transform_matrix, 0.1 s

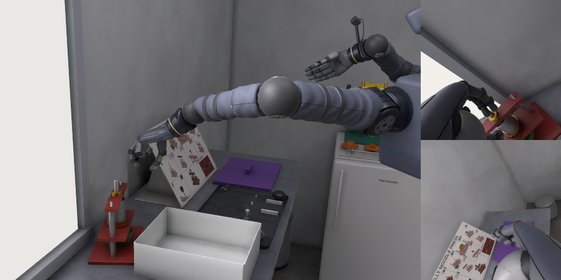R 457 109 504, 38 84 -38, 81 -50 -30, 96, tips 15 -12 123, 21 106 124, 4 106 125, -13 107 122, -28 104 102. L 421 729 249, 4 22 -97, -57 -80 -21, 29, tips 15 -26 124, 24 -70 125, 6 -70 125, -10 -40 66, -22 -39 59. Base. Camera -732 1150 711, 84 -46 -30, -47 -88 4
right matrix: 0.445 0.812 0.378 0.457 0.198 -0.501 0.843 0.109 0.874 -0.300 -0.383 0.504; gripper: 0.096; thumb: 0.015 -0.012 0.123; index: 0.021 0.106 0.124; middle: 0.004 0.106 0.125; ring: -0.013 0.107 0.122; little: -0.028 0.104 0.102
left matrix: 0.821 -0.569 0.038 0.421 -0.562 -0.796 0.225 0.729 -0.098 -0.206 -0.974 0.249; gripper: 0.029; thumb: 0.015 -0.026 0.124; index: 0.024 -0.070 0.125; middle: 0.006 -0.070 0.125; ring: -0.010 -0.040 0.066; little: -0.022 -0.039 0.059
base: 0.000 0.000 0.000

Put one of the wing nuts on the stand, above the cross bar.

right matrix: 0.446 0.811 0.378 0.458 0.198 -0.501 0.842 0.109 0.873 -0.301 -0.384 0.503
left matrix: 0.828 -0.546 0.129 0.417 -0.561 -0.791 0.245 0.675 -0.031 -0.275 -0.961 0.236; gripper: 0.027; thumb: 0.015 -0.024 0.124; index: 0.024 -0.069 0.125; middle: 0.006 -0.070 0.126; ring: -0.010 -0.039 0.066; little: -0.021 -0.039 0.059
